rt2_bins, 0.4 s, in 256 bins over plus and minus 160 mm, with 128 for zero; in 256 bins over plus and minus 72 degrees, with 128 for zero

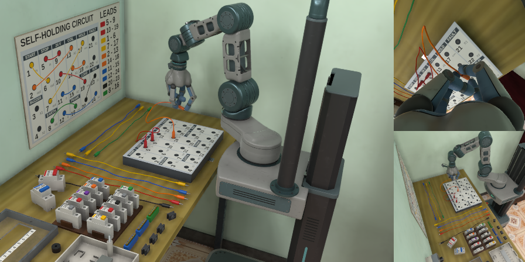R 466 -213 110, 1 0 -100, -100 3 -1, 0, tips 0 28 121, 10 0 156, 0 44 157, -10 0 156. Base. Camera -162 1314 870, 29 -83 -47, -93 -36 6

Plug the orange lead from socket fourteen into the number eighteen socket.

0 114 142 128 127 128 97 255 128 128 128 128 128 128 128 128 128 128 128 128 128 128 128
